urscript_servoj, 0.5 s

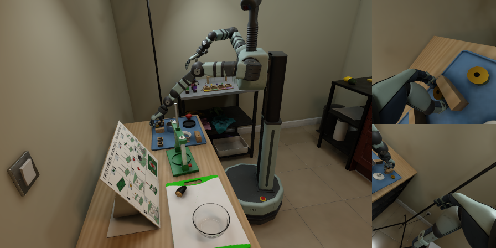R joints 157 59 44 127 54 -3 -32, 464 -234 1157, 6 10 -99, 98 17 8, 81, tips 13 -10 103, 18 89 104, 3 90 105, -11 90 102. L joints 98 -6 3 57 16 -5 17, 676 181 859, 1 -1 -100, -95 -30 0, 40, tips 12 -13 105, 20 -65 106, 5 -65 105, -8 -34 55. Torso joints 797. Base. Camera 211 1452 1529, 18 -88 -45, -98 -16 -7
servoj([2.7437, 1.0249, 0.7632, 2.2093, 0.9458, -0.0448, -0.5656]) # right
rq_move(0) # right
set_thumb([0.013, -0.010, 0.103]) # right
set_index([0.018, 0.089, 0.104]) # right
set_middle([0.003, 0.090, 0.105]) # right
set_ring([-0.011, 0.090, 0.102]) # right
servoj([1.7055, -0.1076, 0.0550, 0.9957, 0.2733, -0.0880, 0.2968]) # left
rq_move(128) # left
set_thumb([0.012, -0.013, 0.105]) # left
set_index([0.020, -0.065, 0.106]) # left
set_middle([0.005, -0.065, 0.105]) # left
set_ring([-0.008, -0.034, 0.055]) # left
set_torso([0.797])
set_base([0.000, 0.000, 0.0000])

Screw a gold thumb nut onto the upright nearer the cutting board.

rq_move(187) # left
set_thumb([0.013, -0.020, 0.105]) # left
set_index([0.020, -0.054, 0.106]) # left
set_middle([0.005, -0.056, 0.105]) # left
set_base([0.000, 0.000, 0.0003])
